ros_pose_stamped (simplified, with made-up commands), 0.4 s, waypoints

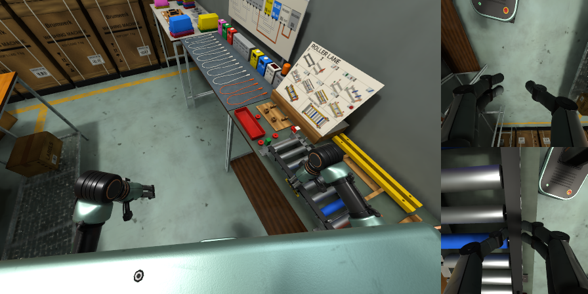R 355 -361 65, 2 -5 -100, -33 94 -5, 17, tips 0 -17 145, 12 17 146, -12 17 146. L 330 270 129, 21 0 -98, -15 99 -3, 36, tips 0 27 145, 12 -26 146, -12 -26 147. Base. Camera 123 -6 731, 56 -5 -83, -8 -100 0
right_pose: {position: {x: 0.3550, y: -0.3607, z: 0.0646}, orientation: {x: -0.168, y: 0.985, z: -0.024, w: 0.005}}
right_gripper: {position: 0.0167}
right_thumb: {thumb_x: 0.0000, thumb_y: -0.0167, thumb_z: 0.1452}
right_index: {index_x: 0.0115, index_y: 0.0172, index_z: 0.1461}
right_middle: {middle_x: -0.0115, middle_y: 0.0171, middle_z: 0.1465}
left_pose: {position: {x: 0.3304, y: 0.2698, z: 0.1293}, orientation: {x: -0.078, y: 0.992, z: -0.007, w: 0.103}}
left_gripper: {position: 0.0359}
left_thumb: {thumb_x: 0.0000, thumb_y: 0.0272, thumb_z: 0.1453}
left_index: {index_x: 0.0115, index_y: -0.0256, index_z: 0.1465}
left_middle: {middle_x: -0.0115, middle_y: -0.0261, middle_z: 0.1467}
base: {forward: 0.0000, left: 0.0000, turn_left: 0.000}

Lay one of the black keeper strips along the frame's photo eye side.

right_pose: {position: {x: 0.3546, y: -0.3602, z: 0.0617}, orientation: {x: -0.168, y: 0.985, z: -0.025, w: 0.006}}
right_gripper: {position: 0.0023}
right_thumb: {thumb_x: 0.0000, thumb_y: -0.0038, thumb_z: 0.1402}
right_index: {index_x: 0.0115, index_y: 0.0064, index_z: 0.1426}
right_middle: {middle_x: -0.0115, middle_y: 0.0062, middle_z: 0.1422}
left_pose: {position: {x: 0.3303, y: 0.2699, z: 0.1293}, orientation: {x: -0.078, y: 0.992, z: -0.007, w: 0.104}}
left_gripper: {position: 0.0361}
left_thumb: {thumb_x: 0.0000, thumb_y: 0.0273, thumb_z: 0.1452}
left_index: {index_x: 0.0115, index_y: -0.0262, index_z: 0.1464}
left_middle: {middle_x: -0.0115, middle_y: -0.0261, middle_z: 0.1466}
base: {forward: -0.0001, left: 0.0000, turn_left: 0.000}
